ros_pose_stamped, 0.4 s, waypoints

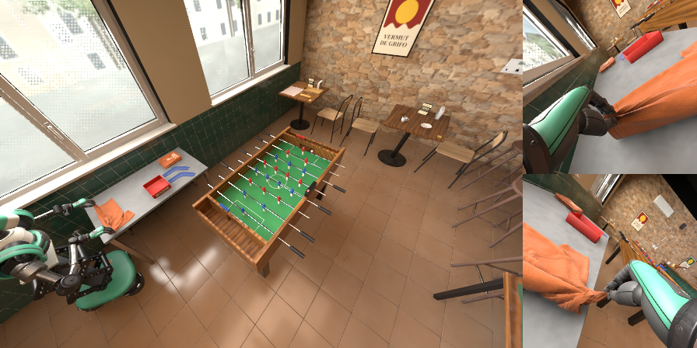R 395 -116 75, 41 0 -91, 91 1 41, 0, tips 6 45 124, 17 53 126, 3 53 128, -12 47 122, -27 49 109. L 385 310 79, 39 0 -92, -92 -4 -39, 1, tips 15 -41 124, 21 -56 127, 6 -58 126, -13 -48 122, -28 -49 110. Base. Camera 796 -1573 1436, 48 46 -74, 64 -76 -6
right_pose: {position: {x: 0.3950, y: -0.1157, z: 0.0752}, orientation: {x: 0.689, y: 0.694, z: 0.146, w: 0.149}}
right_gripper: {position: 0.0000}
right_thumb: {thumb_x: 0.0062, thumb_y: 0.0450, thumb_z: 0.1239}
right_index: {index_x: 0.0175, index_y: 0.0534, index_z: 0.1263}
right_middle: {middle_x: 0.0031, middle_y: 0.0529, middle_z: 0.1283}
right_ring: {ring_x: -0.0123, ring_y: 0.0473, ring_z: 0.1220}
right_little: {little_x: -0.0271, little_y: 0.0488, little_z: 0.1091}
left_pose: {position: {x: 0.3850, y: 0.3097, z: 0.0791}, orientation: {x: -0.705, y: 0.680, z: -0.144, w: 0.141}}
left_gripper: {position: 0.0006}
left_thumb: {thumb_x: 0.0149, thumb_y: -0.0413, thumb_z: 0.1242}
left_index: {index_x: 0.0214, index_y: -0.0561, index_z: 0.1269}
left_middle: {middle_x: 0.0057, middle_y: -0.0578, middle_z: 0.1259}
left_ring: {ring_x: -0.0127, ring_y: -0.0478, ring_z: 0.1221}
left_little: {little_x: -0.0280, little_y: -0.0491, little_z: 0.1096}
base: {forward: 0.0000, left: 0.0000, turn_left: 0.000}

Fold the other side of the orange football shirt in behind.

right_pose: {position: {x: 0.4404, y: -0.1224, z: 0.1070}, orientation: {x: 0.687, y: 0.692, z: 0.156, w: 0.156}}
right_thumb: {thumb_x: 0.0171, thumb_y: 0.0668, thumb_z: 0.1167}
right_index: {index_x: 0.0191, index_y: 0.0360, index_z: 0.1196}
right_middle: {middle_x: 0.0050, middle_y: 0.0409, middle_z: 0.1217}
right_ring: {ring_x: -0.0123, ring_y: 0.0472, ring_z: 0.1220}
right_little: {little_x: -0.0270, little_y: 0.0488, little_z: 0.1091}
left_pose: {position: {x: 0.4300, y: 0.3067, z: 0.1094}, orientation: {x: -0.703, y: 0.679, z: -0.148, w: 0.150}}
left_gripper: {position: 0.0000}
left_thumb: {thumb_x: 0.0213, thumb_y: -0.0816, thumb_z: 0.1005}
left_index: {index_x: 0.0189, index_y: -0.0286, index_z: 0.1136}
left_middle: {middle_x: 0.0050, middle_y: -0.0442, middle_z: 0.1192}
base: {forward: 0.0000, left: 0.0001, turn_left: 0.000}
